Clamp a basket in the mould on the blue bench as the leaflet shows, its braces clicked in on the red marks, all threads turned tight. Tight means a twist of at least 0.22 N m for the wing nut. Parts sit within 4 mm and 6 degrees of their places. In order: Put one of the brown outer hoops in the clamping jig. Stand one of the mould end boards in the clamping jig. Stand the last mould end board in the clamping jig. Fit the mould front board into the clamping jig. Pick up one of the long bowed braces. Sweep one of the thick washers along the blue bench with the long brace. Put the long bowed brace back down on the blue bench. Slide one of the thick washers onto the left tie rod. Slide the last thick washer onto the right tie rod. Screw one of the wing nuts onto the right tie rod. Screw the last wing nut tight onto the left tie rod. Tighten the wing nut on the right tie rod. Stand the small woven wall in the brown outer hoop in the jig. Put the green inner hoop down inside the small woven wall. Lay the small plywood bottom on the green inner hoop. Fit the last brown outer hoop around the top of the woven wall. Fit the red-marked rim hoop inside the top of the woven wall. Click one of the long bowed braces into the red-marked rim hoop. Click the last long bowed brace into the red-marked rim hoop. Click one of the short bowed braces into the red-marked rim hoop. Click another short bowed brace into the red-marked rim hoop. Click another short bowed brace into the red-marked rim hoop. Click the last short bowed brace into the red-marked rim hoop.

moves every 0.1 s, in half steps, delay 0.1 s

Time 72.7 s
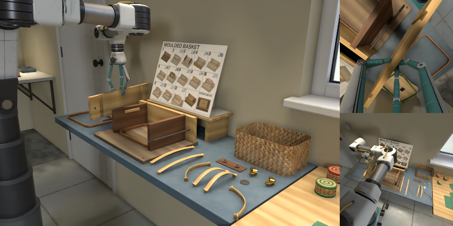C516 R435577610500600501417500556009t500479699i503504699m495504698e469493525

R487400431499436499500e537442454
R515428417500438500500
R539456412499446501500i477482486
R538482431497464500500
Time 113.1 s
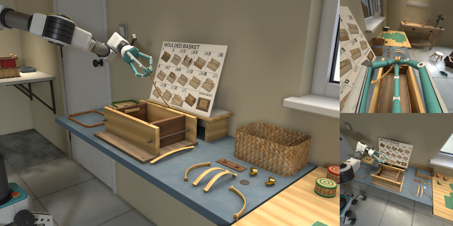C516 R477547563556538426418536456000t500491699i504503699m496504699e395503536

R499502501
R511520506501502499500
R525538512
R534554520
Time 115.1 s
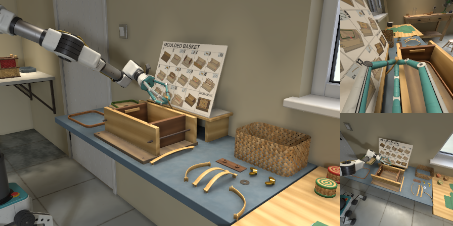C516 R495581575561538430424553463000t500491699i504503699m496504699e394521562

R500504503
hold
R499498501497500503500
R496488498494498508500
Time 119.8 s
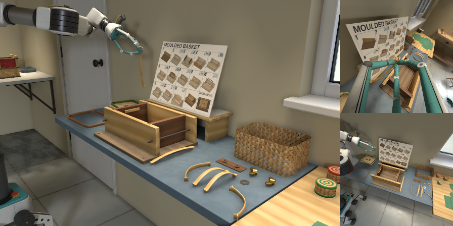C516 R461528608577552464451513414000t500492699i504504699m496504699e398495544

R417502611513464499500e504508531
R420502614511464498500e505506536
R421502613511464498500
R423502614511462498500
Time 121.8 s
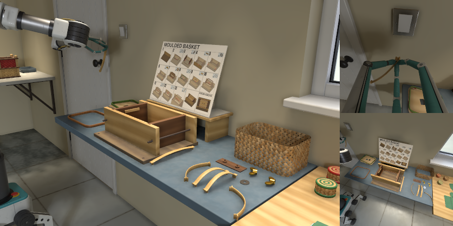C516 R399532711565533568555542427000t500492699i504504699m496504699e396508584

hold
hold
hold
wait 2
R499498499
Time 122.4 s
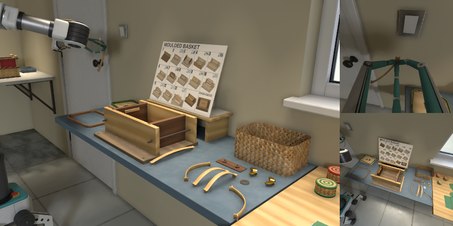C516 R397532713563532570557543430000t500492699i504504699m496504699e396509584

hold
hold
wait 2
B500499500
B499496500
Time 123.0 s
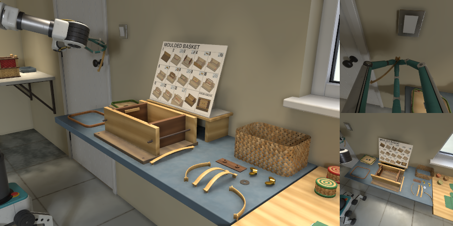C516 R398532713563532570557543430000t500492699i504504699m496504699e396509584

B498490500
B497483500
B496476500
B495470500
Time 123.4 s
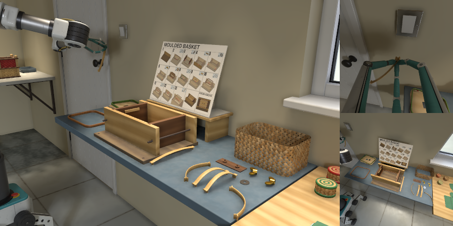C516 R398532711564532570557542429000t500492699i504504699m496504699e398509580

R503498494 B494465500
B494460500
B493456500
B492451500
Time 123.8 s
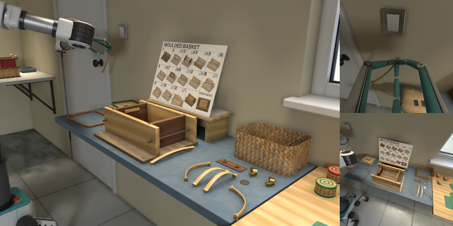C516 R409532699564532570557542429000t500492699i504504699m496504699e407509568

B491447500
B490442500
B489439500
B489435500
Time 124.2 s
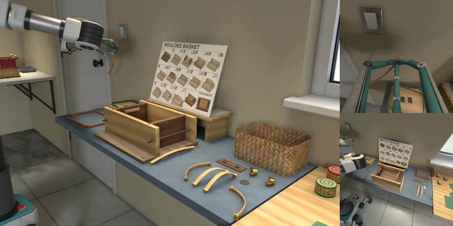C516 R420532683564532570557542429000t500492699i504504699m496504699e421509550

B489433500
B489430500
B488429499
B488427499
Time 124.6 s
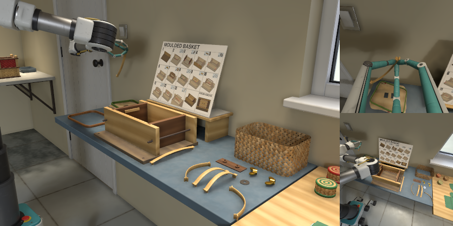C516 R440532658563532570557542430000t500492699i504504699m496504699e439509527

B487427500
B488427500
B488427500
B488428500
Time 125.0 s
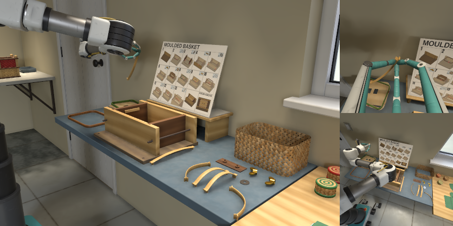C516 R460532632564532570557543430000t500492699i504504699m496504699e458509502

B488429500
B488431500
B489433500
B489436500
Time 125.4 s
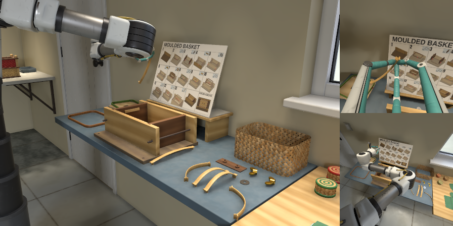C516 R478532608564532570557543430000t500492699i504504699m496504699e477509478

B490439499
B490443500
B491447500
B492451500
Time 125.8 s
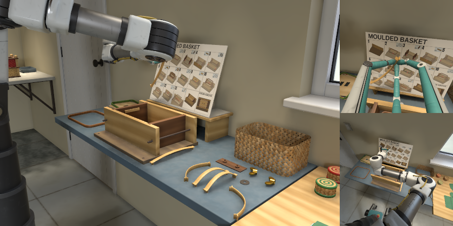C516 R495532586564532570557543430000t500492699i504504699m496504699e493509457

B493456500
B494461500
B494467500
B495473500
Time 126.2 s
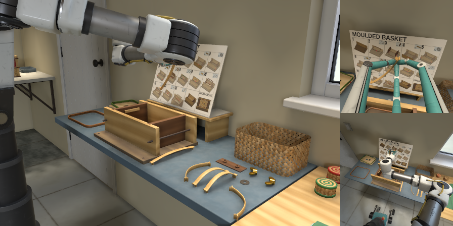C516 R507532571564532570557543430000t500492699i504504699m496504699e504509442

B496478500
B498484500
B499490500
hold
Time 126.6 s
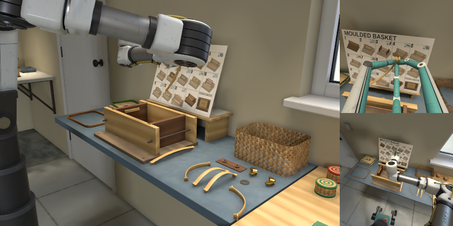C516 R513532563563532570557543430000t500492699i504504699m496504699e510509435

hold
hold
R500522492
R508546482
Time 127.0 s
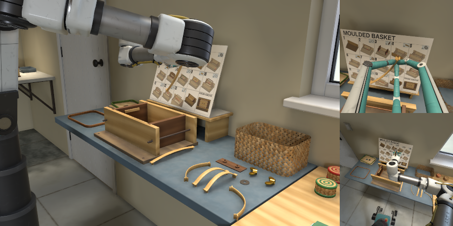C516 R513532563564532570557542429000t500492699i504504699m496504699e511509434

R512566475
R511564476
R506546483
hold
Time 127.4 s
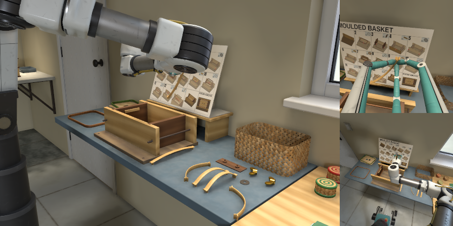C516 R515541559564532570557542429000t500492699i504504699m496504699e511513429

R499504499
hold
hold
R497520506496498496500
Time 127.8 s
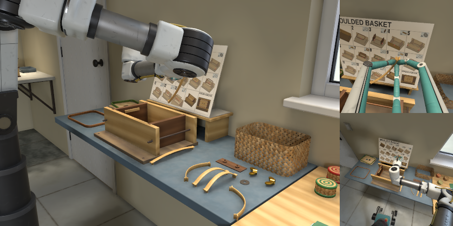C516 R515545559564532570557543429000t500492699i504504699m496504699e511514428

R498540510492496491500
R495550510492496491500
R494544508495498494500
R491536505
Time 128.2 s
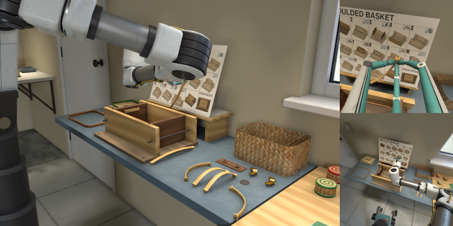C516 R516550560564532570559538429000t500492699i504504699m496504699e510516429

R493534504497500497500
R494534503
R494534503497500497500
R494534503
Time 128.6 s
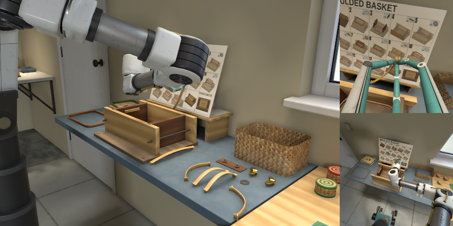C516 R515557561564532570560536428000t500492699i504504699m496504699e508519431

R494532503499500499500
R496532501
R496534501
R497534500
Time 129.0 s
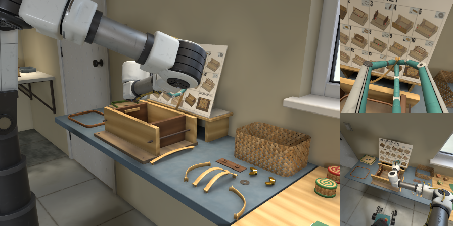C516 R514563561564532569560535428000t500492699i504504699m496504699e507522432

R496534501
R497534500
R496534501499500499500
R494534503
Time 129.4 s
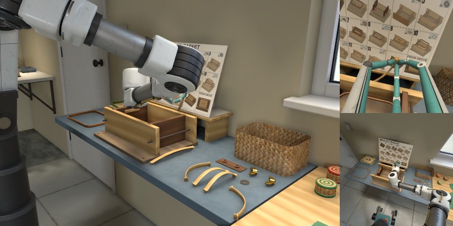C516 R514570561564532569560535428000t500492699i504504699m496504699e506525432

R493530504496500498500
R494520503
R496510501
R499510499500500500500
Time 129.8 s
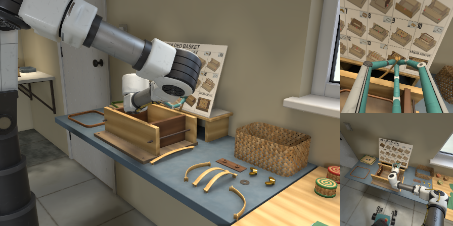C516 R514575562565533569560533428000t500492699i504504699m496504699e504527433

R502514496501500501500
R502512496
R502506496503500500500
R503500492
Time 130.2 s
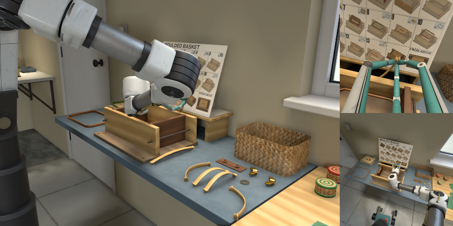C516 R514577561564533569560534428000t500492699i504504699m496504699e504528433

R509496486499500499500
R512494481
R516494479
R515496478499500499500
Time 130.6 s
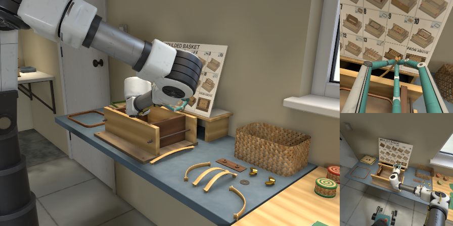C516 R516577559565533569560533428000t500492699i504504699m496504699e505527431

R515496478
R517496477
R518498475501500501500
R524502470504500502500
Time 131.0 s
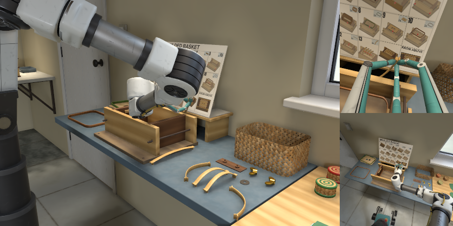C516 R519577555565533569561533428000t500492699i504504699m496504699e506526427

R527506464507500505500
R529506460508500506500
R530506459508500506500
R530506459507500505500e509484451
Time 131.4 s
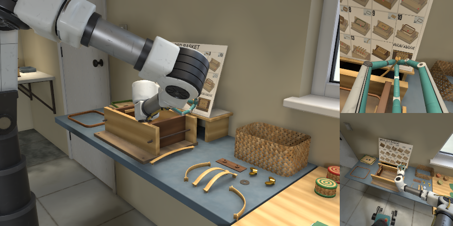C516 R525578549564532570559537429000t500492699i504504699m496504699e507525420

R530506459507500505500
R531504460504500504500
R533504459504500504500
R532502457
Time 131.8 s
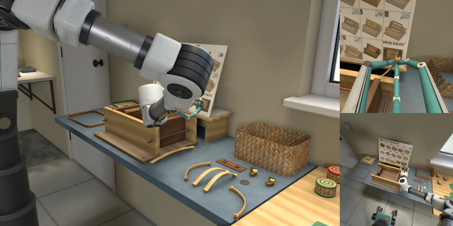C516 R530579542563531571558541430000t500492699i504504699m496504699e509523412

R530502459503500503500
R531500460
R531500460
R531498460
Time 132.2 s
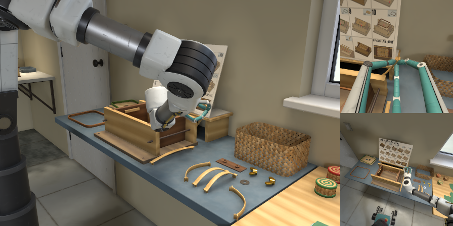C516 R536580535562532572558543431000t500492699i504504699m496504699e509521404

R532498457
R530496459
R532498457
R533498459
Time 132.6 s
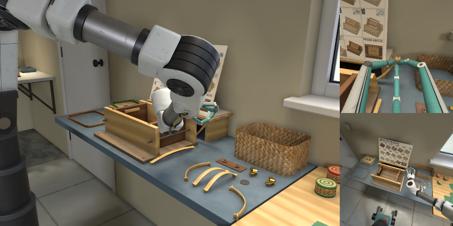C516 R542580528562532572557544431000t500492699i504504699m496504699e509518397

R531498460
R531496460
R530494459
R532492457499500499500
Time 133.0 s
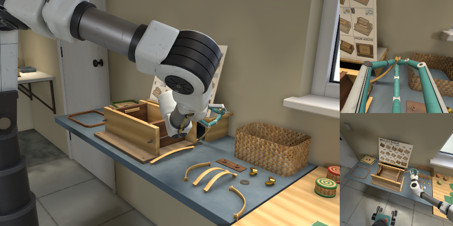C516 R548580521562532572557543431000t500492699i504504699m496504699e508516391

R531490460496500496500
R531488460495500494500
R530486462493500493500
R530484462492500491500
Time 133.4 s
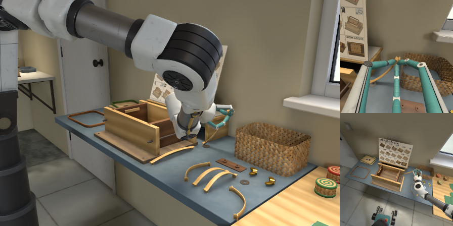C516 R553579515563532571558541430000t500492699i504504699m496504699e508513385

R527484464489500491500
R518486475
hold
hold
